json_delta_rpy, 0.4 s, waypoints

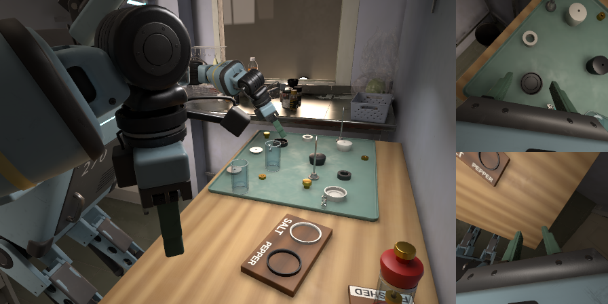R 438 -351 1041, 0 0 -100, 49 -87 0, 39. L 522 442 882, 47 14 -87, 28 -96 0, 76. Base. Camera 579 -619 1272, -22 89 -41, 98 21 -5

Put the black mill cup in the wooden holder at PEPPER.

{"left": {"position": {"x": 1.7, "y": -3.3, "z": -33.5}, "rotation": {"roll": 0.1, "pitch": -0.5, "yaw": -0.5}}, "base": {"forward": 0.0, "left": 0.1, "turn_left": 0.0}}
